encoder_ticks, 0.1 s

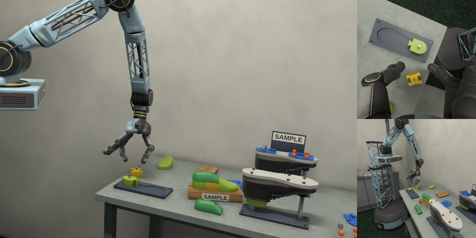R joints 16 53 24 118 116 -41 79, 567 -41 110, -14 -31 -94, -95 31 4, 57, tips 0 -41 175, 30 125 157, 0 39 178, -30 125 157. Torso joints 680. Camera 316 -1562 629, 27 94 -21, 96 -26 7
2225,2647,2318,3396,3366,1579,2945,57,0,-41,175,30,125,157,0,39,178,-30,125,157,680

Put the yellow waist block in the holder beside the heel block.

2217,2676,2324,3336,3477,1522,3022,58,0,-42,176,30,125,157,0,40,178,-30,125,157,680
